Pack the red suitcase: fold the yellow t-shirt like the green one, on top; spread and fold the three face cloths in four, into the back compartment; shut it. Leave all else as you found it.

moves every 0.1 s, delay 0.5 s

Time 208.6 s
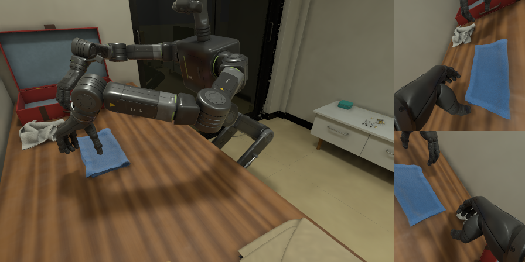C530 R382585450501600501453502412044t515517625i521576625m504577625r487577621l472579609e397552547 L415594386505600503594496466080t515500624i521406625m504406625r487405622l472406607e510561385

R511495526500503499500 L499502518499513502500
R512496526500504499500 L498503518499512502500
R512496525500504500500e503496521 L498504519500512501500
R512496525500504500500 L499505519500512500500
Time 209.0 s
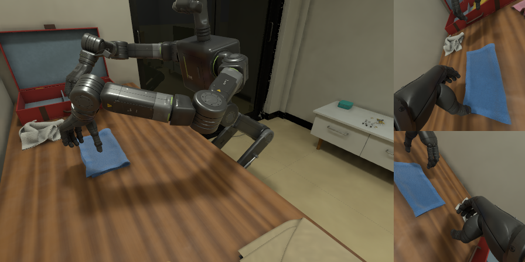C530 R385582459500600500448500414044t515517625i521576625m504577625r487577621l472579609e396552557 L414595392503600501588498452080t515501624i521406625m504406625r487405622l472406607e507563386

R513496525501504500500 L500508518500513500500e491502505
R514497525501504500500 L500512518501513501500
R514497524500504500500 L500514518501512501500
R513498523500504500500 L501515518501512500500
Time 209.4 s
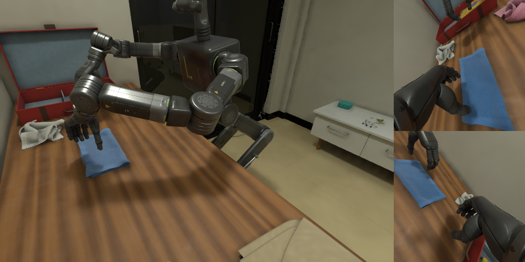C530 R389580470500600500443500418044t515517625i521576625m504577625r487577621l472579609e397551566 L413596400500600500577500436080t515501624i521406625m504406625r487405622l472406607e505565388

R511498519 L501512516500510500500
R509498514500502500500 L501509511500507500500
L500507505
R503499502 L501506502
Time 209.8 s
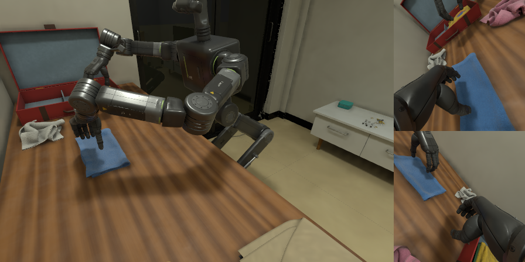C530 R394579480500600500439500421044t515517625i521576625m504577625r487577621l472579609e399550575 L413600407499600501564501423080t515501624i521406625m504406625r487405622l472406607e502566389

L501508500
L501510500
L501511500
L501510500
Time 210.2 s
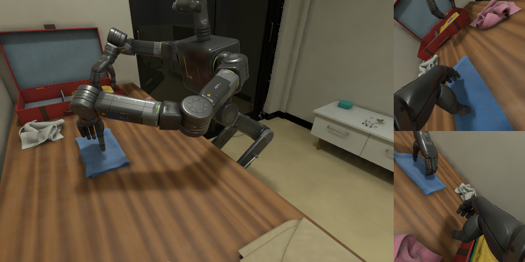C530 R398579487499600500436499424044t515517625i521576625m504577625r487577621l472579609e400550581 L412605413499600501555501416080t515501624i521406625m504406625r487405622l472406607e499569391

L501508500
L501506500
hold
hold
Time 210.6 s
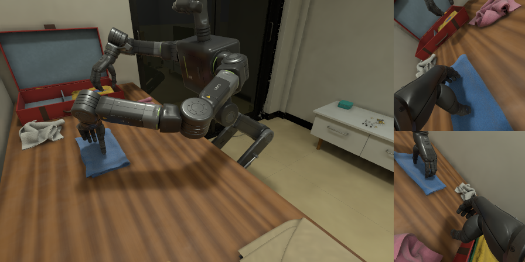C530 R398579487500600500435500424044t515517625i521576625m504577625r487577621l472579609e401550582 L412609413499600501555501416080t515501624i521406625m504406625r487405622l472406607e499571392

hold
hold
Lm500499500
R501499499
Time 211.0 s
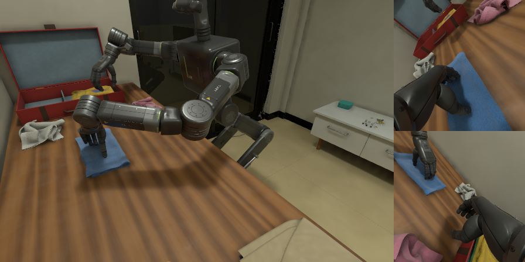C530 R398579487500600500436500424044t515517625i521576625m504577625r487577621l472579609e401550582 L412612413499600501555501416080t515501624i521406625m504406625r487405622l472406607e499573392

hold
hold
Lt501500500
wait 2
L501500501500498500500
L501500501500494500500
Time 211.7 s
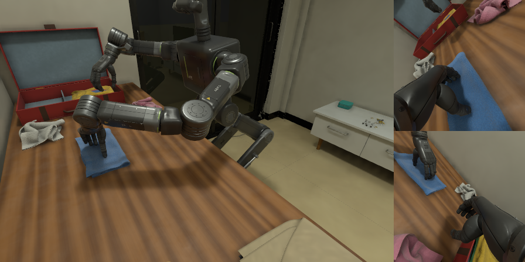C530 R398579487500600500436500424044t515517625i521576625m504577625r487577621l472579609e400550582 L412612413499600501555501416080t515501624i521406625m504406625r487405622l472406607e499573392

L501500502500490500500m499499500
L501500502500487500500
L500500502500486500500
L500500501500485500500e510498494
L500500502500485500500
L500500501500485500500m500500501
L500500502500485500500
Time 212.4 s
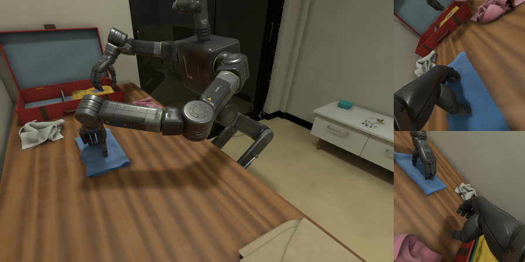C530 R398579487500600500436500424044t515517625i521576625m504577625r487577621l472579609e400550582 L412612413499600501560501420081t515501624i521406625m504405625r487405622l472406607e501573391

L500500502500485500500
L501500502500485500500m500501500
L500501502500486500500
L500501501500485500500
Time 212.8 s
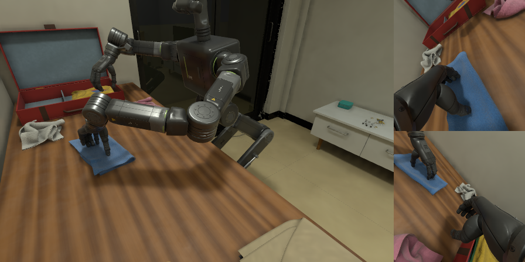C530 R398579487500600500436500424044t515517625i521576625m504577625r487577621l472579609e400550582 L412612414499600501573501431081t515501624i521406625m504405625r487405622l472406607e505573389

L500500501500485500500
L501500501500485500500t501499501
L500500502500485500500
L500501502500485500500
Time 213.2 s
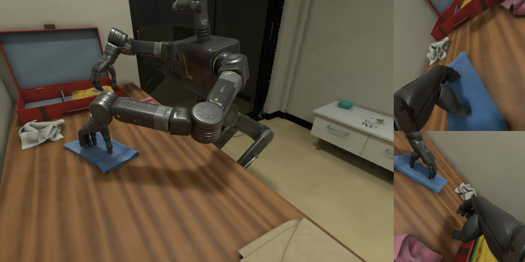C530 R398579487500600500436500424044t515517625i521576625m504577625r487577621l472579609e400550581 L412612414499600501586501449081t515501624i521406625m504405626r487405622l472406607e508573388

L500501502500485500500i500501500r500502500l500499500
L501501502500485500500t501494501i500503501m500501500r500505500l500503501
L501501502500485500500t501489501i500506501m500503500e498498500
L500501502500485500500t501486501i500507501m500504500
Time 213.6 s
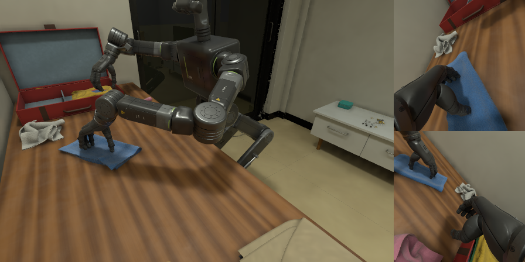C530 R398579487500600500436500424044t515517625i521576625m504577625r487577621l472579609e400550581 L411612415499600501594501466081t515501624i521406625m504406626r487405622l472406607e509573387

L500501502500485500500
L500501502500485500500t501492500i500504500r500502500l500501501
L500501502500486500500t501498500i500501500l500502501
L500501502500485500500t502502499i500500499r500503500l500503501
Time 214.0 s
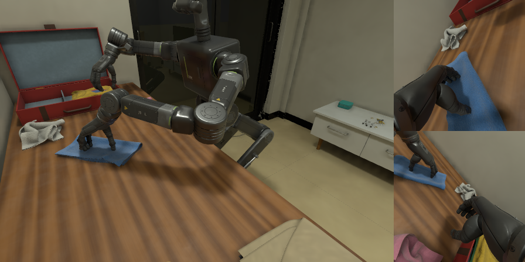C530 R398579487500600500436500424044t515517625i521576625m504577625r487577621l472579609e400550581 L411612415498600500599502486080t514501625i521407626m504406626r487407622l472406607e510573387

L500501502500485500500m500501500r500503500l500503500
L500501502500485500500t502504499r500503500l500502500
L500501502500485500500t502502500i500501500m500503500r500504500l500503500
L501501502500485500500r500504500l500503500
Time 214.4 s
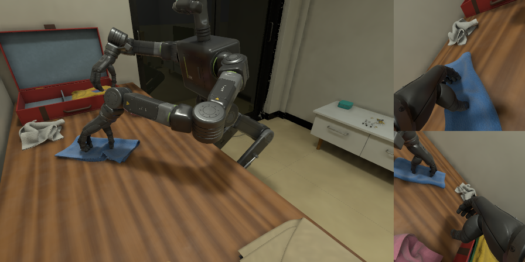C530 R398579487500600500436500424044t515517625i521576625m504577625r487577621l472579609e400550581 L411612416498600500600502505064t514490626i521413626m504409625r487410622l472409608e508573387

L501501502500485500500
L501501502500485499500t501501500
L500501502500486499500
L500501502500488500500
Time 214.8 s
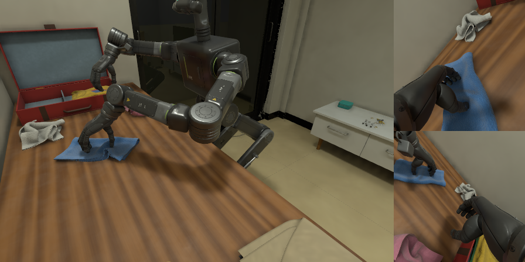C530 R398579487500600500436500424044t515517625i521576625m504577625r487577621l472579609e400550581 L410612417498600500597502524065t514491625i521413625m505410625r487414622l472413609e506573389

L501501501500491500500e494498503
L501501500500495500500i500499500
hold
L501501500
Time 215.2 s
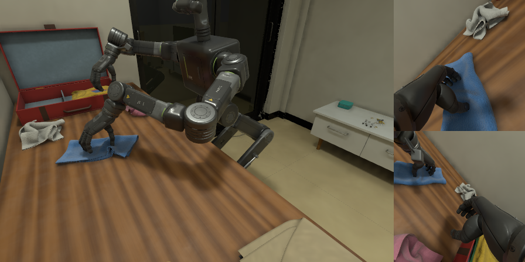C530 R398579487500600500436500424044t515517625i521576625m504577625r487577621l472579609e400550581 L410612417499600500590501543065t514493625i521414626m505412625r487417622l473416609e503574391

Lt502500500
hold
L501498500
L502493501
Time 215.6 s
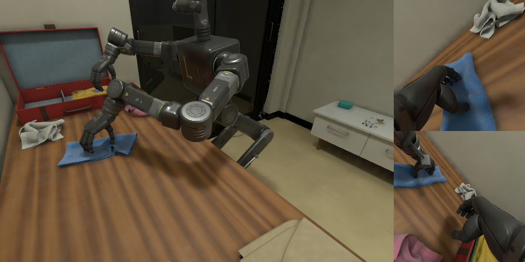C530 R398579487500600500436500424044t515517625i521576625m504577625r487577621l472579609e400550581 L410612418499600499584501554066t513494625i521414626m505412625r487418622l472416609e500574392

L503486501501501499500r500501500
L504479502501502498500
L507476501501504497500t500502500i500496500m499497500r500492500l500495500
L512478502502507497500t500507500i500492500m500493500r500487500l500489498
R501499500 L518483502502508496500
L522486502502508497500m500496500l500494498
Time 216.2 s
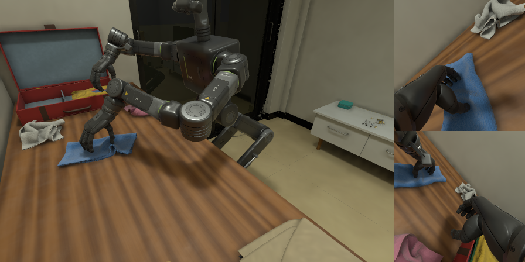C530 R398579487500600500436500424044t515517625i521576625m504577625r487577621l472579609e400550581 L410611418499600500584501554066t515494625i521414626m505412625r487418622l472416609e500574392

L524490503502507497500
L524494503502507497500
L522496503501506497500
L518497502501504498500
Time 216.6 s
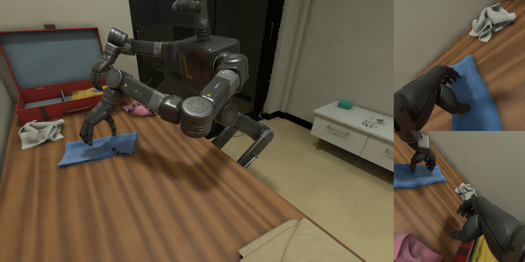C530 R398579487500600500436500424044t515517625i521576625m504577625r487577621l472579609e400550582 L413603419503600502588497548075t515498625i521408626m504408626r487409622l472408608e500570391

L512498501
L505499501500501499500
hold
hold
